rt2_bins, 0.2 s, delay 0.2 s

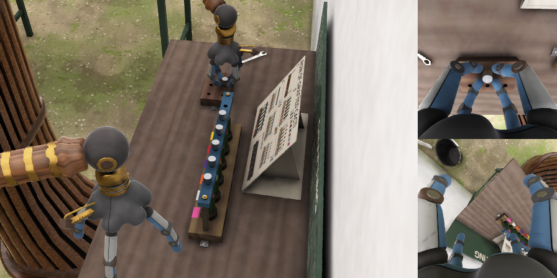R 557 -594 380, 0 0 -100, 0 100 0, 195, tips 0 -110 179, 109 0 179, 0 109 179, -109 0 179. L 630 372 68, 0 0 -100, 70 -71 0, 36, tips 0 28 179, 28 0 179, 0 -28 179, -28 0 179. Base. Camera 858 -1196 1328, -13 69 -71, 99 17 -2

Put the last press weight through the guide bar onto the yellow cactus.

0 128 128 128 128 128 128 0 128 128 128 128 128 128 128 128 128 128 128 128 128 128 128 128 128 128 224 128 126 128 126 128 128 128 129 128 130 128 128 128 128 128
